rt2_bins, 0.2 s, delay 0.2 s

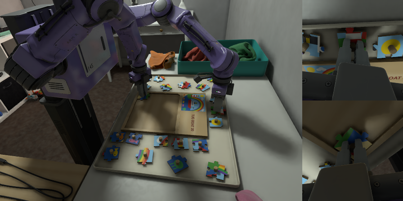R 265 87 30, 0 0 -100, -55 -83 0, 11. L 608 39 28, 0 0 -100, -14 -99 0, 11. Base. Camera 575 -615 534, -29 76 -58, 95 29 -10

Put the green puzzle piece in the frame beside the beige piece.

0 127 128 136 128 128 128 175 105 133 139 128 128 128 236 128 128 128
